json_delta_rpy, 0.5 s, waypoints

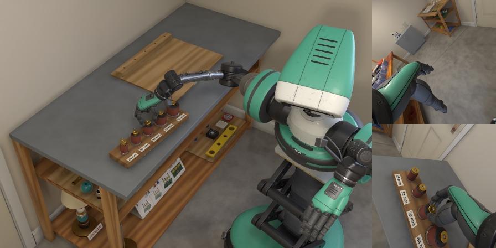R 371 -555 94, 0 -1 -100, 73 -69 1, 20, tips 15 28 125, 24 63 126, 6 63 125, -10 40 66, -21 39 60. L 440 250 308, 0 0 -100, -100 0 0, 96, tips 15 12 123, 21 -106 124, 4 -106 125, -13 -107 122, -28 -104 102. Base. Camera 1228 555 1337, -52 -54 -67, -72 69 1

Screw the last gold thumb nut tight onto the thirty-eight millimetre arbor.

{"right": {"position": {"x": -0.5, "y": 0.1, "z": 0.6}, "rotation": {"roll": 0.0, "pitch": 0.2, "yaw": 8.8}, "grip": 0.03, "thumb": {"thumb_x": 1.1, "thumb_y": 9.7, "thumb_z": -2.2}, "index": {"index_x": -1.1, "index_y": -6.3, "index_z": -1.4}, "middle": {"middle_x": -0.4, "middle_y": -2.7, "middle_z": -1.0}, "ring": {"ring_x": 0.0, "ring_y": 0.0, "ring_z": -3.8}, "little": {"little_x": 1.0, "little_y": 0.0, "little_z": -3.0}}, "left": {"position": {"x": 0.3, "y": -0.1, "z": 0.2}}, "base": {"forward": 0.0, "left": 0.1, "turn_left": 0.0}}
